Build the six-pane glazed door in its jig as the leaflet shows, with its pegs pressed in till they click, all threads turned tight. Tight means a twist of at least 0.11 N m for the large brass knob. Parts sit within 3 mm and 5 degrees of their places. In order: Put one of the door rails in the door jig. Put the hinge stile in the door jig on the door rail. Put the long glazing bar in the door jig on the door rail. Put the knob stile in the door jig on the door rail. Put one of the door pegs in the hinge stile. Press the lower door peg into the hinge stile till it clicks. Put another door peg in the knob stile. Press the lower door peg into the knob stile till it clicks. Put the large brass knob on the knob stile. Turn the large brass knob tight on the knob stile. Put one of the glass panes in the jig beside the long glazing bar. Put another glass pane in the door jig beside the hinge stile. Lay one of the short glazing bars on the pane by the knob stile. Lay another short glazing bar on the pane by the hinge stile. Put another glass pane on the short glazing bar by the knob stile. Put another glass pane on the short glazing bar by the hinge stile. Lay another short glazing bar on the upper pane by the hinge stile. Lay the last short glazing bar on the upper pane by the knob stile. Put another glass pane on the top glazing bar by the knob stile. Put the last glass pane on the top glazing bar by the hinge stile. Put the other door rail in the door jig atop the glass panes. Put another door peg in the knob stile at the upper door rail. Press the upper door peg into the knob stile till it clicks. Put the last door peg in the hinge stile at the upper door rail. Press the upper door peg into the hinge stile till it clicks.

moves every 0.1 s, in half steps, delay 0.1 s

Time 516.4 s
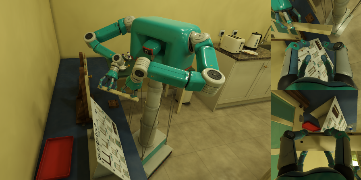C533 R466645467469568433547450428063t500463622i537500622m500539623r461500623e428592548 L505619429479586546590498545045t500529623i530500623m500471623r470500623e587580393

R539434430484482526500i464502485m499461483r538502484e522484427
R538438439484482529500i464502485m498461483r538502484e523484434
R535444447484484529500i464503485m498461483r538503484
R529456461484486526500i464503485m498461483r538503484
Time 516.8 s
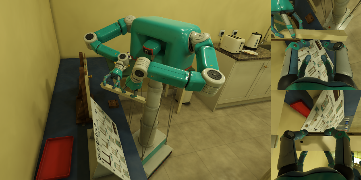C533 R475630450467550420569455443063t500463622i537500622m500539623r461500623e434588529 L505619429479586546590499545045t500529623i530500623m500471623r470500623e587580393

R520470475487488524500i464503485m498461483r538503483
R512482486490492518500i464503485m498461483r538503483
R507490496493496513500i464503485m498461483r538503483
Ri464503485m498461483r538503484
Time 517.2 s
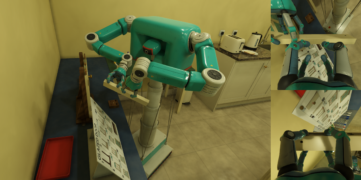C533 R478624445466539414579462452063t500463622i537500622m500539623r462500623e436587525 L505619429479586546590499545045t500529623i530500623m500471623r470500623e587580393

R501496501i464503485m498461483r538503484
Ri464503485m498461483r538503484
R501498501500500500500i464503485m498461483r538503484
Ri464503485m498461483r538503484
R501496501i464503485m498461483r538503484
Ri464503485m498461483r538503484
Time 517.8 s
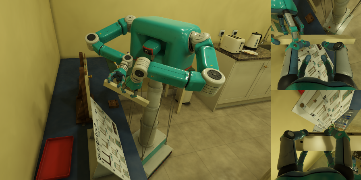C533 R479624445465536413580464453063t500463622i537500622m500539623r462500623e436588525 L505619429479586546590499544045t500529623i530500623m500471623r470500623e587580393

Ri464503485m498461483r538503484
Ri464503485m498461483r538503484 L501500504
Ri464503485m498461482r538503483 L502508514
Ri464503485m498461482r538503483 L502518526501498501500
Ri464503485m498461482r538503483 L501528530
Ri464503485m498461482r538503483 L498532530
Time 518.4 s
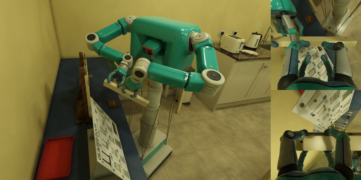C533 R479624445465536413580464453063t500463622i538500622m500539623r462500622e436588525 L505621432478586546589499545045t500529623i530500623m500471623r470500623e587582394

Ri464503485m498461482r538503483 L495532524
Ri464503485m498461482r538503483 L495526518
Ri464504485m498461482r538503483 L498514510
Ri464504485m498461482r538503483
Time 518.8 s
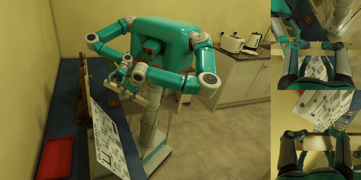C533 R479624445465536413580464453063t500463622i538500622m500539623r462500622e436588525 L503629437478586546589499545045t500529623i530500623m500471623r470500623e586586395

Ri464504485m498461482r538504483
Ri464504485m498460482r538504483 Lt500496500i496500500m500504500r504500500
Ri464504485m498460482r538504483 Li495500500r505500500
Ri464504485m498460482r538504483 Lt500496500i495500500m500505500
Ri464504486m498461483r538504484 Lt500496500i495500500m500505500r505500500
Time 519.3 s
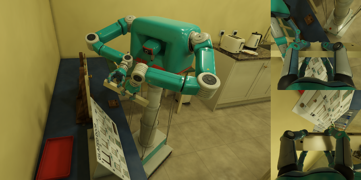C533 R479624445465536413580464453063t500463622i538500622m500539623r462500622e436588525 L503629437478586546589499545039t500526623i527500623m500474623r473500623e586586395

Ri464504486m498461483r538504484 Lt500496500i495500500m500505500r505500500
Ri464504485m498460482r538504483 Lt500496500i495500500m500505500r505500500
Ri464504485m498460482r538504483 Lt500496500i495500500m500505500r505500500
Rt500524491i464504485m498460482r538504483 Lt500499500i498500500m500501500r501500500
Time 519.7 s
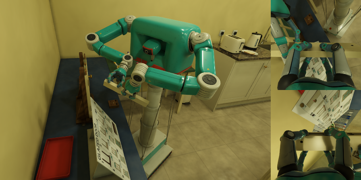C533 R479624445465536414580464453063t500463622i537500622m500539623r462500622e436588525 L503629437478586546589499545031t500522623i522500624m500478623r478500623e586586395

Ri464504485m498460482r538504483 Lt500490496i484500493m500515493r515500493
Rt500524492i464504486m498461483r538504484 Lt500481489i471500482m500528483r528500483
Ri465504485m498461483r538504483 Lt500475484i464500474m500535475r535500475
Ri465504485m498461483r538504483
Ri465504486m498461483r538504484 Lt500478486i466500476m500533477r533500477
Ri465504486m498461483r538504484
Ri465504486m498461483r538504484
Rt500518494i472502491m498469489r530502489
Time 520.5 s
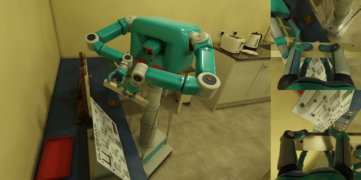C533 R479624445465537414580464452063t500463622i538500622m500539623r462500623e436588525 L503629437478586546589499545024t500519622i520500623m500481622r480500622e586586395

Rt500506499i490501498m499489498r511501498
Rt500499500i501500500m500501500r499500500
Rt500498500i502500500m500502500r498500500
R500498503t500497500i503500500m500503500r498500500
Rt500497500i503500500m500503500r497500500
Rt500493500i507500500m500505500r494500500
Rt500493501i507500501m500506500r494500501
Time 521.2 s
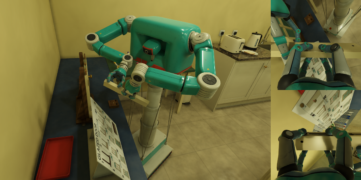C533 R479624445465536413580464453074t500457622i543500623m500544623r457500623e436588525 L503629437478586546589499545024t500519621i520500622m500481622r480500622e586586395

Rt500495501i504500501m500503500r496500500 L500496503
Rt500499500r499500500
R503496503t500501500m500499500
R507492513
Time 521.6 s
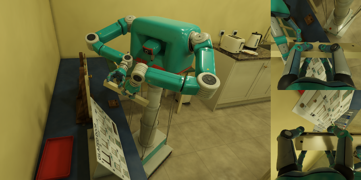C533 R479624445466536413580464453082t500453623i547500623m500548623r453500623e436588525 L503629437478586546589499545024t500519621i520500622m500481622r480500622e585586395

R511488523
R515482536e496496504
R517478544e497496503
R516480540e497498503
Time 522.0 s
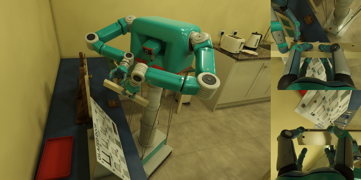C533 R481621452466536413580464453080t500453623i547500623m500547623r453500623e435587526 L503629437478586546589499545024t500519621i520500622m500481622r480500622e585586395

R512486530
R507492516
hold
hold
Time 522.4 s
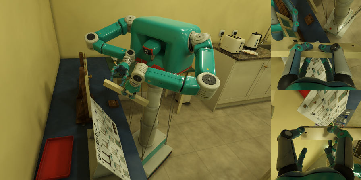C533 R483619456466536413580464453080t500453623i547500623m500547623r453500623e435587526 L503629437478586546589499545024t500519621i520500622m500481622r480500622e585586395

hold
R500498503497496500500
R494498506492492500500
R478502512484488498500
R460508524480484497500
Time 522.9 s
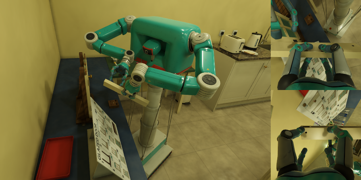C533 R481620456470531410582461459080t500453623i547500623m500547623r453500623e432587531 L503629437478586546589499545024t500519621i520500622m500481622r480500622e585586395

R440518541482484498500
R429530553487486498500e462480611
R435544562497494500500e473484597 Lt500479488i466499476m500533476r533499477
R446554568506502500500e487496582
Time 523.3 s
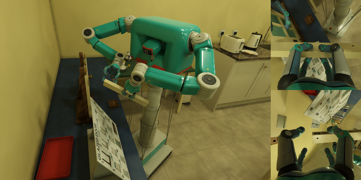C533 R467626467479523405585457470080t500453623i547500623m500547623r453500623e424584553 L503629437478586546589499545024t500519622i520500622m500481622r480500622e585586395

R463558568514510500500e496506556
R471558569521516502500e502512540
R481550565527520502500e505514520
R486544563527522502500e504514516
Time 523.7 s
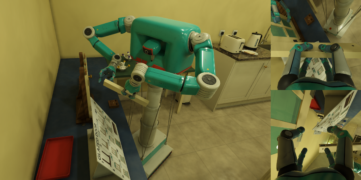C533 R460639481469536412581463456080t500453623i547500623m500547623r453500623e424585563 L503629437478586546589499545024t500519622i520500623m500481622r480500622e585586395

R481538570518516502500e502506534
R474536580511510500500 Li466499476r533499477
R465528588 Li466499476r533499477
R459520591501500501500 Li466499476r533499477
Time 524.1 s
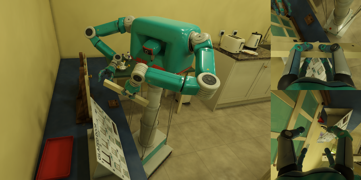C533 R454648498461545419577468445080t500453623i547500623m500547623r453500623e424585575 L503629437478586546589499545024t500519622i520500623m500481622r480500622e585586395

R455510584e505456581 Li466499476r533499477
R454504571e505452564 Li466499476r533499477
R463498551 Li466499476r533499477
R476496533 Li466499476r533499477
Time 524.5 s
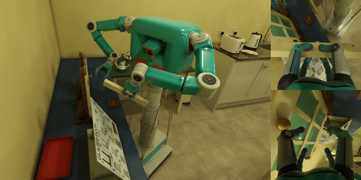C533 R445649512461544419578469446080t500453623i547500623m500547623r453500623e425577587 L503629437478586546589499545024t500519622i520500623m500481622r480500622e585587395

R488496517 Li466499476r533499477
Li466499476r533499477
R500498500 Li466499475r533499476
Li466499475r533499476
Li466499476r533499477 B500500499
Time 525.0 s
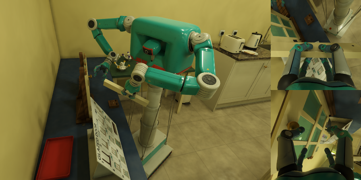C533 R443649515462544419578468446080t500453623i547500623m500547623r453500623e426574592 L503629437478586546589499545024t500519622i520500622m500481622r480500622e585586395

Li466499476r533498477 B500500493
Li466498476r533498477 B500500480
R501498504 Li466498475r533498476 B500500464
Li466498475r533498476 B500499450
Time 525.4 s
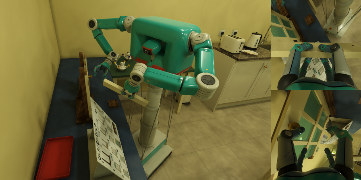C533 R443649517460544420577468444080t500453623i547500623m500547623r453500623e427574594 L502629438479586547590499543024t500519622i520500622m500481622r480500622e583586395

L500496503i466498475r533498476 B500497441
L497498500i466498475r533498476 B500496433
R500498500500502500500 L499498502500502500500i466498475r533498476 B500494427
Li466498475r533498476 B500492427
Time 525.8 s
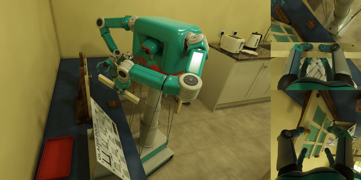C533 R445649538445544429564468430080t500453623i547500623m500547623r453500623e448574619 L487629448488586550597499525024t500519622i520500622m500481622r480500622e554587390

R501496503 Li466498475r533498476 B500490430
Li466498475m500534475r533498476 B499487438
R500498500 Li466498475r533498476 B498485446
Li466498475r533498476e499492497 B498483454
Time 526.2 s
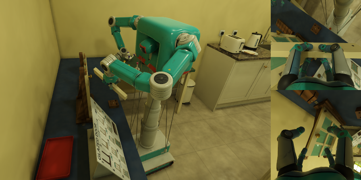C533 R451649559431544442548468418080t500453623i547500623m500547623r453500623e469574636 L473629462499586551600499504024t500519622i520500622m500481622r480500622e528587391

Li466498475r533498476 B497481466
R498498499 Li466498475r533498476 B497480480
Li466498475r533498476
Li466498475r533498476
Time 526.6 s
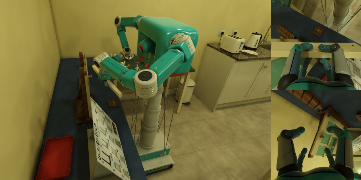C533 R454649566427544448541468415080t500453623i547500623m500547623r453500623e476574641 L469629468504586551600498496024t500519622i520500622m500481622r480500622e520586392

R504498501500498500500 L504494499499498502500i466498475r533498476
R500498500 Li466498475r533498476
Li466498475r533498476
L500498500i466498475r533498476
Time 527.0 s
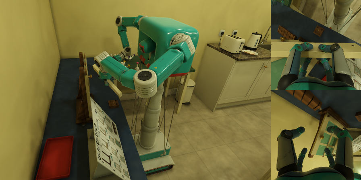C533 R455649566427544448542468415080t500453623i547500623m500547623r453500623e477573641 L469629468503586551600499496024t500519622i520500622m500481622r480500622e520585391

Li466498475r533498476
Li466498475r533498476
Li466498475r533498476
Li466498475r533498476
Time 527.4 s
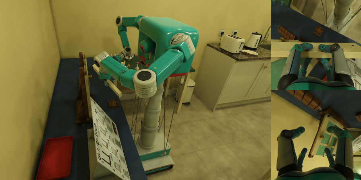C533 R455649566427544448541468415080t500453623i547500623m500547623r453500623e478573642 L469629468503586551600499496024t500519622i520500622m500481622r480500622e520585392

L499496502i466498475r533498476 B500500500
L494488505496504501500i466498475r533498476
L486474510491508503500i466498475r533498476
L476456518486512506500t500480488i466498475r533498476
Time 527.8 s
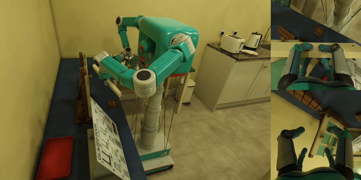C533 R455649566427544448541468414080t500453623i547500623m500547623r453500623e478573642 L468629469503587550600499495024t500519622i520500622m500481622r480500622e519585392

L467442525481516507500i466498475r533498476
L456426533477520508500i466498475r533498476
L451418537475522507500i466498475r533498476
L447412542475524507500i466498475r533498477
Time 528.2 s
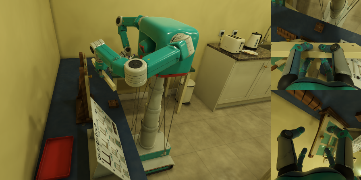C533 R455649567427544448541468414080t500453623i547500623m500547623r453500623e478573642 L461618473504593537599502483024t500519622i520500622m500481622r481500622e508575401

L447418544476522509500i466498475r533498477
L442422545476522509500i466498475r533498477
L437432541476520509500i466498475r533498477
L434448536478520510500i466498475r533497477
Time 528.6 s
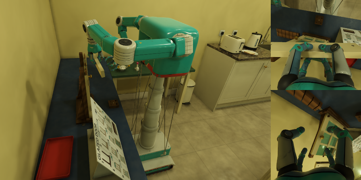C533 R455649567427544448541468414080t500453623i547500623m500547623r453500623e478573642 L447599483503599517593503464024t500519622i520500622m500481622r481500622e493556425

L437468527481518509500i466498475r533497477
L450488512486512506500i466497475r533497477
L468500501490506505500t500480489i466497475r533497477
L486502498i466497475r533497477
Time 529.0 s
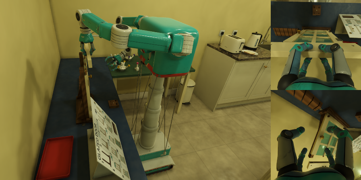C533 R455649567427544448541468414080t500453623i547500623m500547623r453500623e478574642 L435594488500600503588502453024t500519622i520500622m500481622r481500622e490551441

L496498499i466497475r533497477
Li466497475r533497477
L502496501i466497475r533497477
Li466497475r533497477
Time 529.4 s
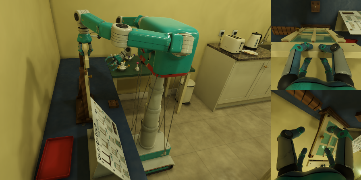C533 R455649567427544448541468415080t500453623i547500623m500547623r453500623e478573642 L433594488499600503588502453024t500519622i520500622m500481622r481500622e490551442

Li466497475r533497477
Li466497475r533497477
Li466497475r533497477
L500498500500502500500i466497475r533497477
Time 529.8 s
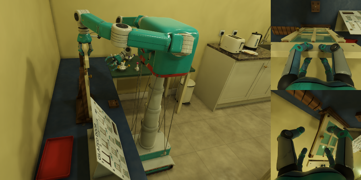C533 R455649567427544448541468415080t500453623i547500623m500547623r453500623e478573642 L433594487498600503588503453024t500519622i520500622m500481622r481500622e490551442

L493500496i466497475r533497477
L487504494i466497475r533497477
L491510495i466497475r533497477
L496512499i466497475r533497477
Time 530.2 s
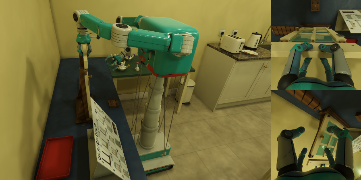C533 R455649567427544448541468415080t500453623i547500623m500547623r453500623e478573642 L432595487499600503588502452024t500519622i520500622m500481622r481500622e490552443

Li466497475r533497477
Li466497475r533497477
Li466497475r533497477
Li466497475r533497477
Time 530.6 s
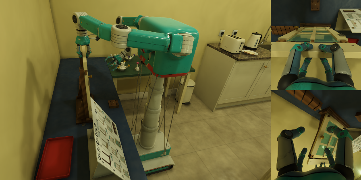C533 R455649567427544448541468415080t500453623i547500623m500547623r453500623e478573642 L431597486499600503588502452024t500519622i520500622m500481622r481500622e490553443

Li466497475r533497477
Li466497475r533497477
L502498501500502500500i466497475m500534474r533497476
Li466497475r533497476
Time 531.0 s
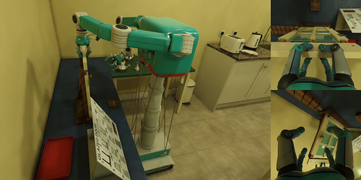C533 R455649567427544448541468415080t500453623i547500623m500547623r453500623e478573642 L431597486499600503588502452024t500519622i520500622m500481622r481500622e490553443

Li466497475r533497476
Li466497475r533497476
L504500501i466497475r533497476
L504506501i466497475r533497477
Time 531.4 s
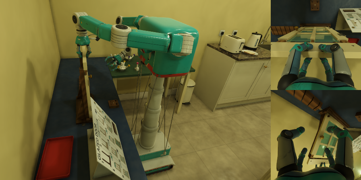C533 R455649567427544448541468415080t500453623i547500623m500547623r453500623e478573642 L431598486499600503587502451024t500519622i520500622m500481622r481500622e490553443

L502510501i466497475r533497477
L502508501i466497475r533497477
L502504501i466497475r533497477
Li466497475r533497477
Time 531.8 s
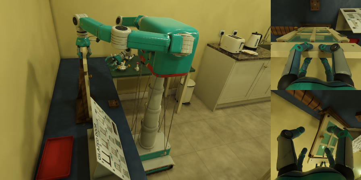C533 R455649566427544448541468415080t500453623i547500623m500547623r453500623e478573642 L431600487499600503587502451024t500519622i520500622m500481622r481500622e490554443

Li466497475r533497477
Li466497475r533497477
L502498501i466497475r533497477
L502504501i466497475r533497476
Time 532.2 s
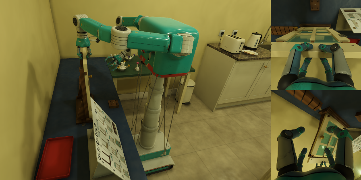C533 R455649567427544448541468415080t500453623i547500623m500547623r453500623e478573642 L431600486499600503587502451024t500519622i520500622m500481622r481500622e490554443

L502510501i466497475r533497476
L502514501i466497475r533497476
L502514501i466497475r533497477
L502512501i466497475r533497477
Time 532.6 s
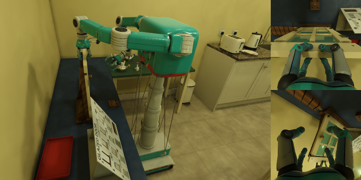C533 R455649566427544448541468415080t500453623i547500623m500547623r453500623e478573642 L431603486499600502587502451024t500519622i520500622m500481622r481500622e490557443

L502508501i466497475r533497477
L502506501i466497474r533497476
L502506501i466497474r533497476
Li466497474r533497476
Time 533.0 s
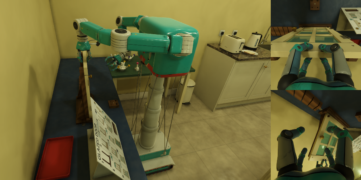C533 R455649566427544448541468415080t500453623i547500623m500547623r453500623e478573642 L431606486499600503587502452024t500519622i520500622m500481622r481500622e490558443

Li466497475r533497477
Li466497475r533497477
Li466497474r533497476
Lt500487494i476498486m500524486r524498487
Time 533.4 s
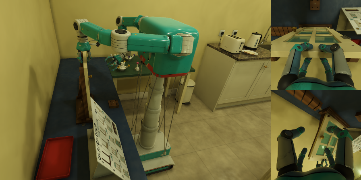C533 R455649567427544448541468415080t500453623i547500623m500547623r453500623e478573642 L431606486499600503587502451024t500519622i520500622m500481622r481500622e490558443

Lt500497499i494499498m500506498r506499498
Lt500501500i501500500m500499500r499500500
Lt500502500i502500500m500498500r498500500
Lt500503500i503500500m500497500r497500500
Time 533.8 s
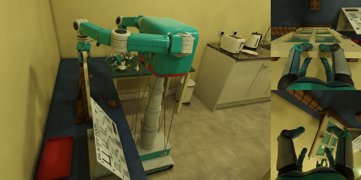C533 R455649567427544448541468415080t500453623i547500623m500547623r453500623e478573642 L431606486499600503587502452027t500521622i521500623m500480623r479500623e490558443

Lt500504500i504500500m500496500r496500500
hold
L502498501
Lt500501500i502500500m500498500r498500500
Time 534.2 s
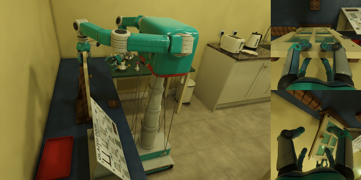C533 R455649566427544448541468415080t500453623i547500623m500547623r453500623e478573642 L431606486499600503587502452035t500525622i525500623m500476623r476500623e490558443

Lt500502500i502500500m500498500r498500500
L502494501i502500500m500498500
L502480501r498500500e499484502
L504468501
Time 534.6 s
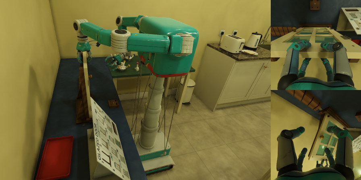C533 R455649566427544448541468415080t500453623i547500623m500547623r453500623e478573642 L431606486499600503587502451039t500526622i527500623m500474623r474500623e490558443

L508464502t500501500m500499500
L517466505t500501500
L531470509t500501500
L542476513t500500501
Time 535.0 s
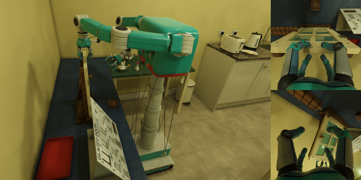C533 R455649566427544448541468415080t500453623i547500623m500547623r453500623e478573642 L433599487499600503587503451041t500528622i527500623m500473623r472500623e490553440

L540482512
L529486509
L515492505
hold
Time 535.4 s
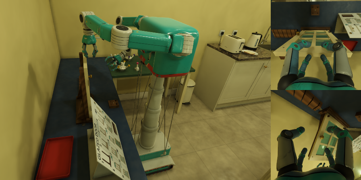C533 R455649566427544448541468415080t500453623i547500623m500547623r453500623e478573642 L440596489498600503587503451041t500528623i527500623m500472623r472500623e491552437

hold
hold
hold
R501500498503502497500t500506500i495500500m500494500r506500500 L515496492497500501500
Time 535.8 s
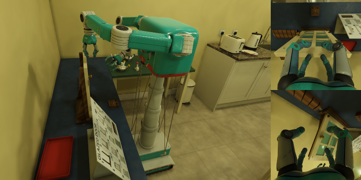C533 R455649566427544448541468415080t500453623i547500623m500547623r453500623e478573642 L440596489499600503587502451041t500527623i527500623m500472623r472500623e491552437

R500504492504504493500t500512500i488500500m500488500r512500500 L531498482496500505500
R501514477506508487500t500512500m500488500r512500500 L548504467498500506500
R501528463510512480500t500512500i488500500m500488500r512500500 L563512452498500506500e523504417
R503542444512518474500t500512500i487500500m500488500r512500500 L570524442498500506500
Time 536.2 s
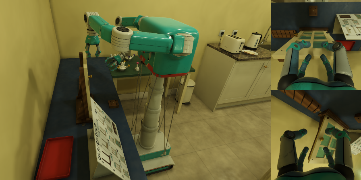C533 R455652564428552453535469412059t500464623i537500624m500537623r463500623e473577637 L448597484495600501587504451041t500527623i527500623m500472623r472500623e494553424

R509550430511520472500t500512500i487500500m500488500r512500500 L573534439500502506500
R516552421511520472500t500512500i487500500m500488500r512500500e450564403 L571544438500502506500
R520548416509522469500t500503499i495500498m500496499r504500499e457560395 L569550438500500506500
R527542414508524469500t500511495i483500492m500484493r516500493e469556396 L566556437501500504500
